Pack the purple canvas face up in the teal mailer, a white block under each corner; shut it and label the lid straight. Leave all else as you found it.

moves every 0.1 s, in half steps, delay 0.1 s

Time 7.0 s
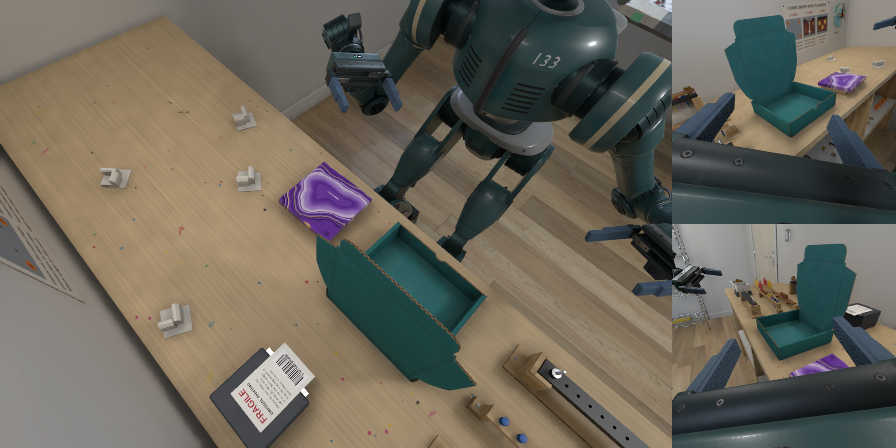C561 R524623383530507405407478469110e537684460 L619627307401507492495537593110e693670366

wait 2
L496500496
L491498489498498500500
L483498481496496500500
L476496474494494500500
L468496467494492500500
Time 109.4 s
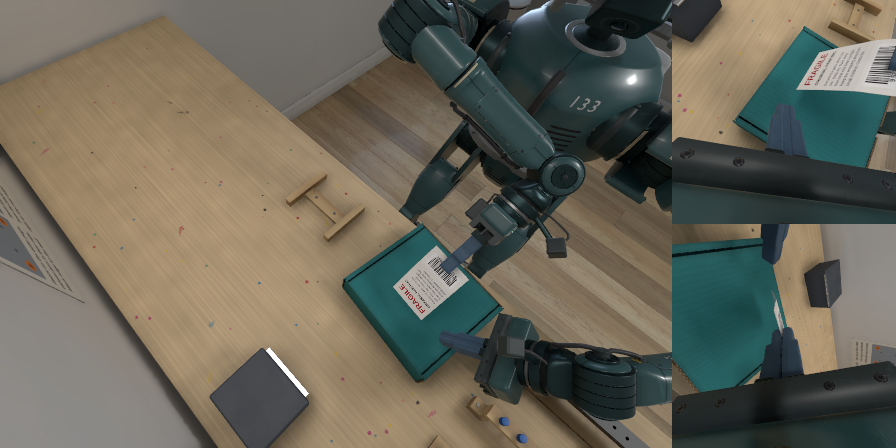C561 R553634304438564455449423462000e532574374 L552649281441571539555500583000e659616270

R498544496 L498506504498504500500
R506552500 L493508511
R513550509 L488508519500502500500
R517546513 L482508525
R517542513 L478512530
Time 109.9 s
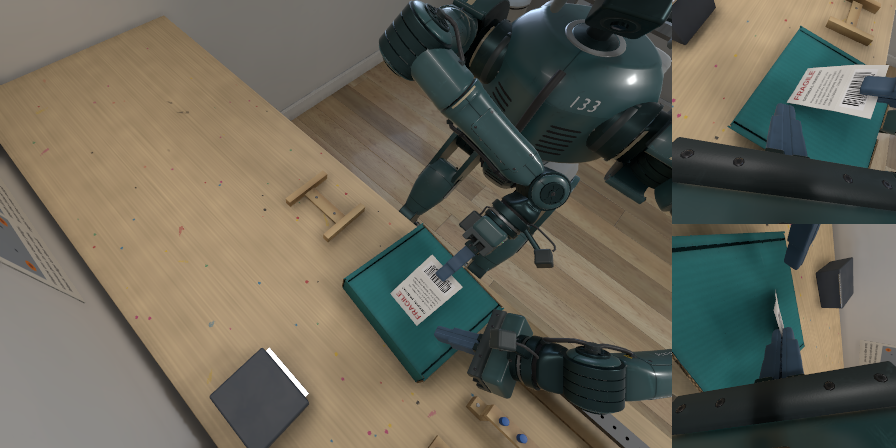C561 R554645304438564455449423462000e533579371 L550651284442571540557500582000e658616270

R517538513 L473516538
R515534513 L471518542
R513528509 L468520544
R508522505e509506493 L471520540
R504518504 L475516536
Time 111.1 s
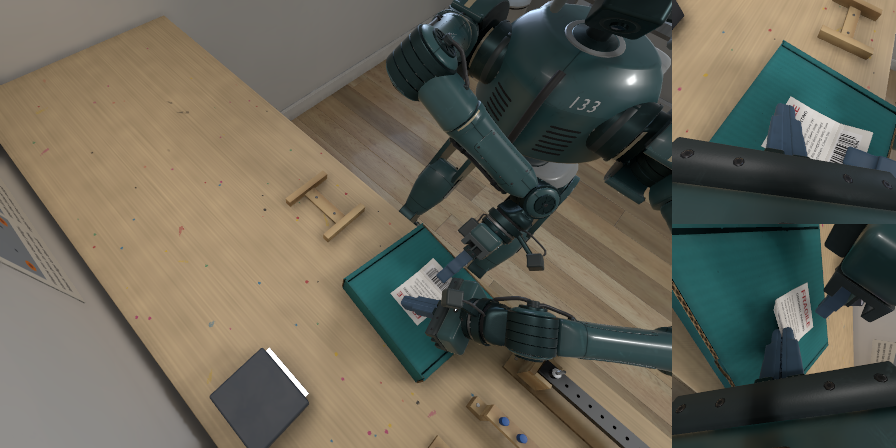C561 R558656307438564454449423462000e536584366 L540657299442571540557500582000e647619271

L512522505
L508526503
L504522500
L500514498
hold
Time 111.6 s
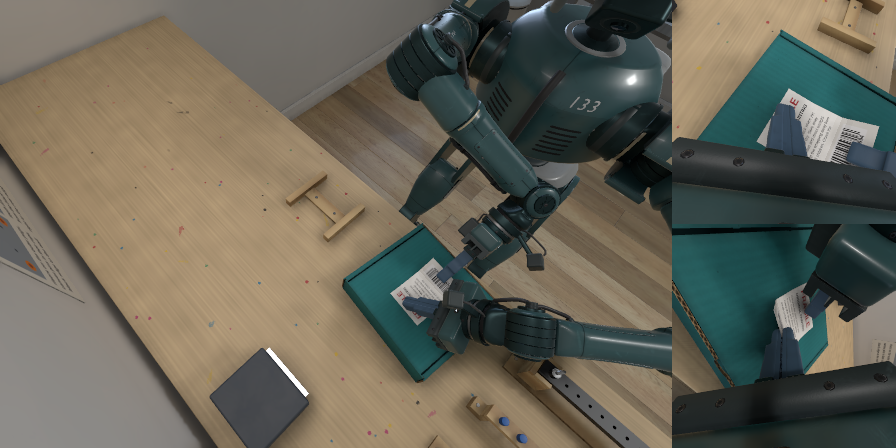C561 R558656307438564454449423462000e536584366 L541661299441570540557500582000e649621271

hold
L502514500
R500500500500500500514
hold
hold
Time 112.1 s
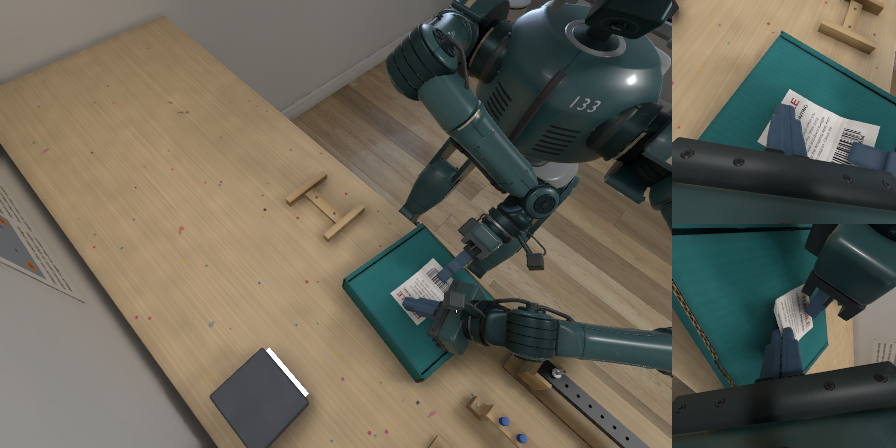C561 R558656307438564454449423462001e536584366 L541661299441570540557501582000e649621271

hold
R502500502
R511494509
R525488518
R532478523
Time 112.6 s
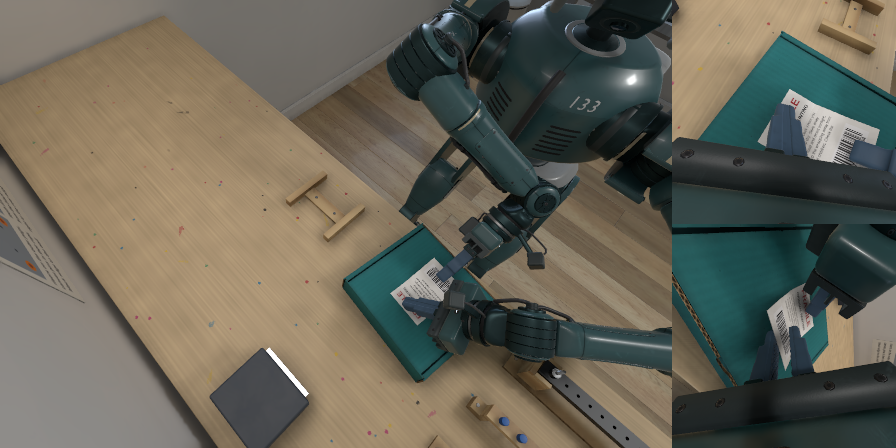C561 R559656308438564454449423462014e536584366 L541661299441570540557501582000e649621271

R534470523 L502510500
R521450516 L502496500
R503430512 L506482504
R486418523 L517484513
R475414536 L527498520e526486498
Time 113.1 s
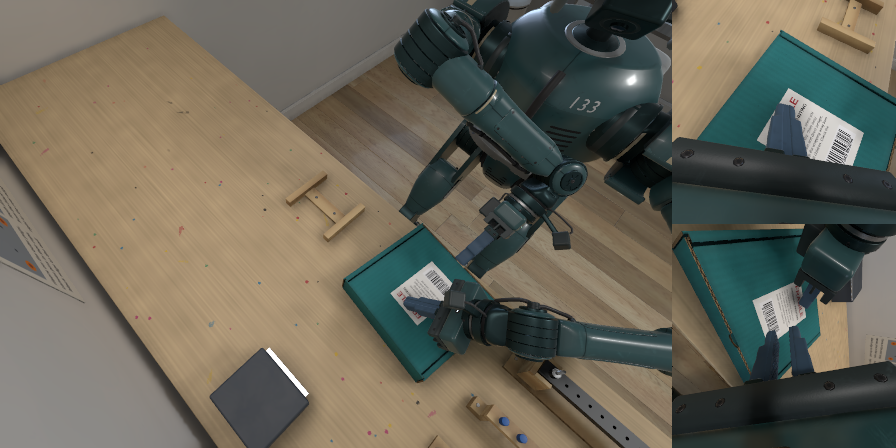C561 R565645313438564454449423462014e538578368 L542660299442570540557500582000e649620271

R470418546 L523518516e520498500
R466422549 L511522507
R470436544 L504502504
R477454532 L506482504
R487476517 L517484513
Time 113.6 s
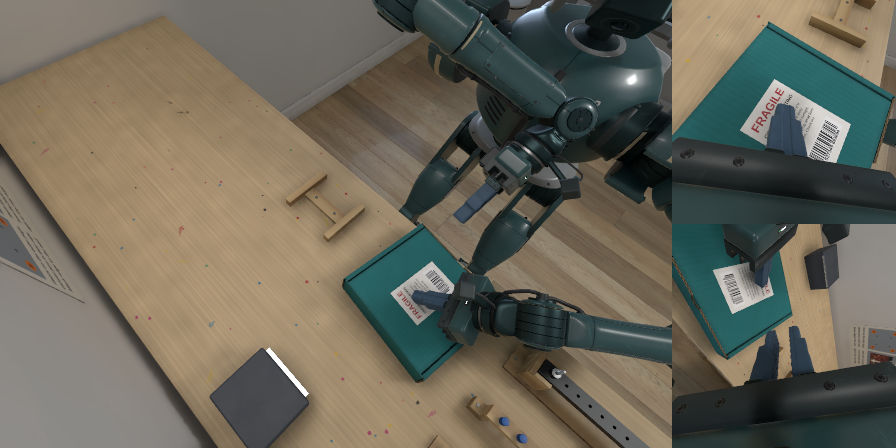C561 R558624324439564454449423462014e528567383 L546661303442571540557500582000e653619270

R496492506 L527500518
R500500500 L523518516
L511522507
R500500500 L504502504
L506482504
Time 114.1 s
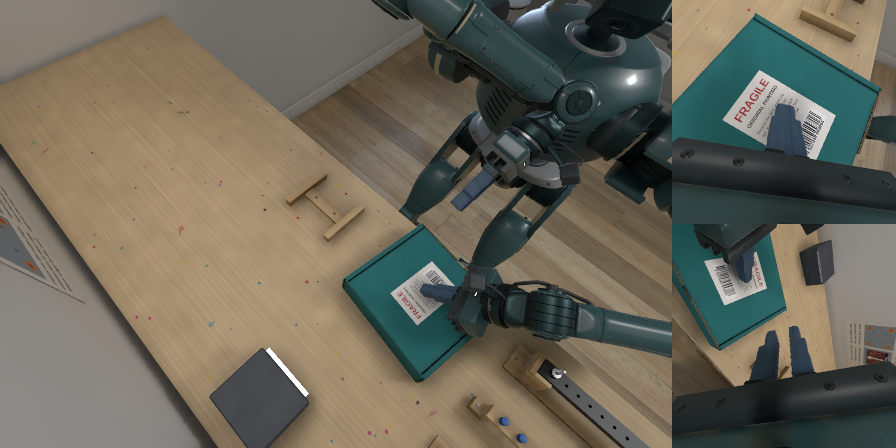C561 R557621327438564454449423462014e527566386 L550661306441570540557500582000e657619271

L517482513
L527500518
L523518514
L511524509
L504502504
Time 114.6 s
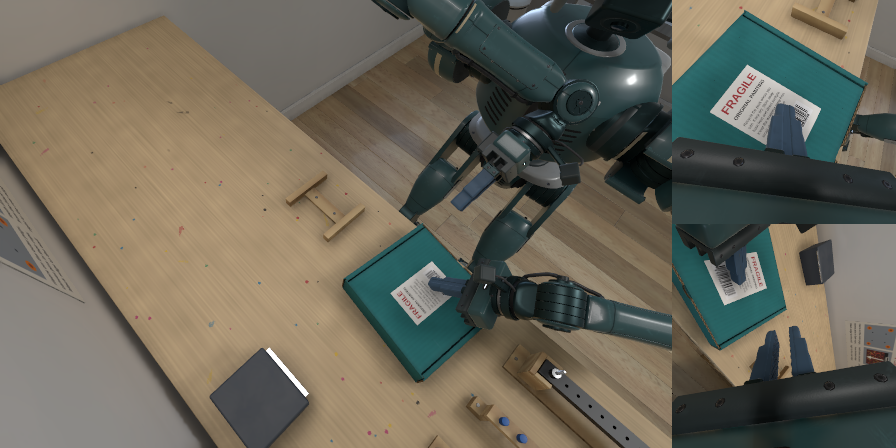C561 R557621327438564454449423462014e527565386 L555660309442571540557500582000e661619271

L506482504
L517482513
L527498520
L523518516
L511528507e506502502
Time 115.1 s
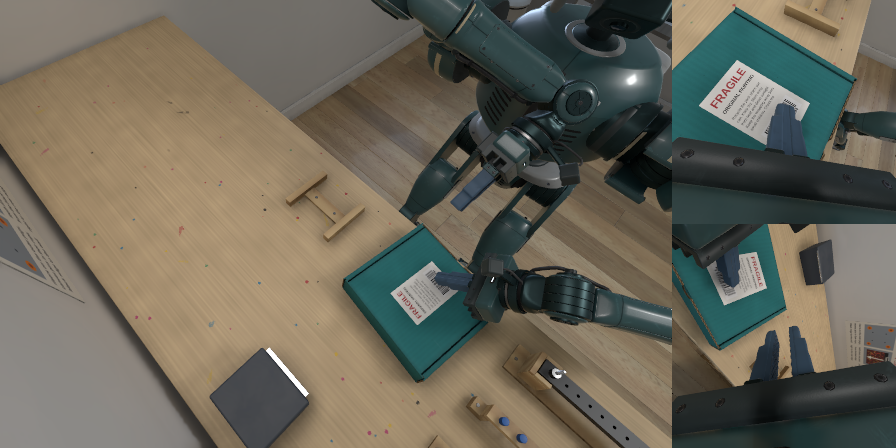C561 R557621327438564454449423462014e527565386 L559659311442571540557500582000e664618271

L504520502500502500500
hold
hold
hold
R500500498500500500536 L502506500500500496540
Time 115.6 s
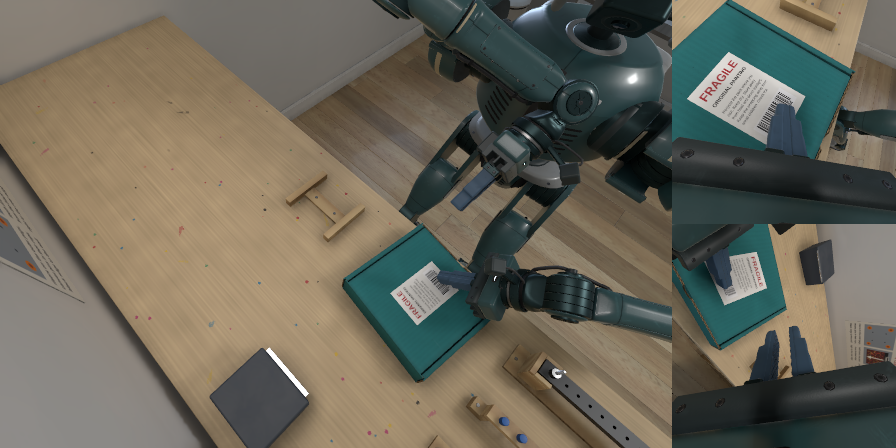C561 R557621327438564454449423462014e527565386 L560661312441570541557501582000e666618271

L504476500500500496540
L510436499500500498540
L530406496500500500540
L552400496500500500534
L565404495
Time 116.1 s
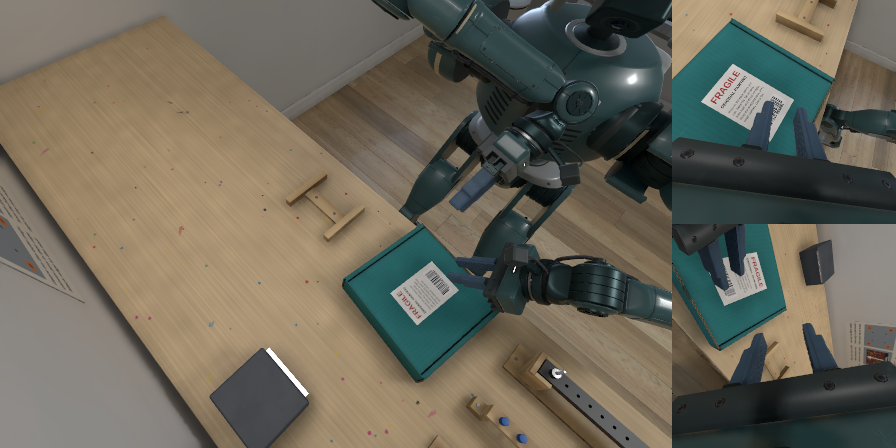C561 R557621327438564454449423462048e527565386 L564648312442571540557500582030e668614272

L567408495
L560420497
L546440498
L526464498
hold
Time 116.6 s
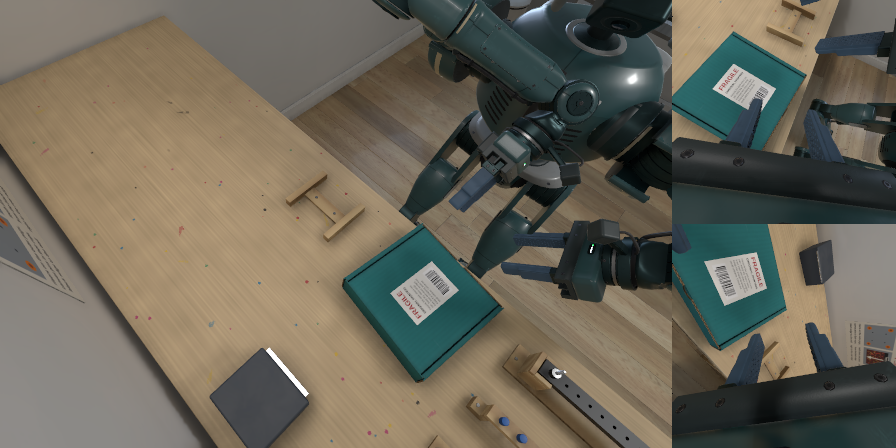C561 R557621326438564454449423462050e527565386 L579628310442571540557500582050e683608276

hold
hold
hold
hold
hold
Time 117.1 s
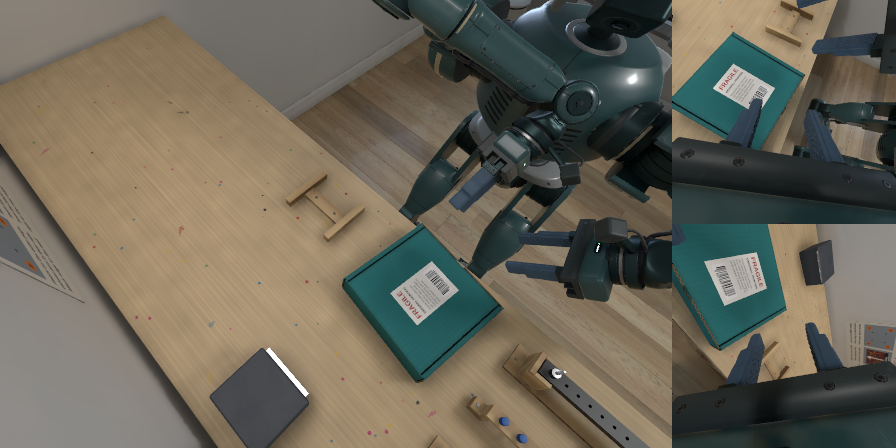C561 R557621326438564454449423462050e527565386 L579627310442571540557500582050e683608276

hold
hold
hold
hold
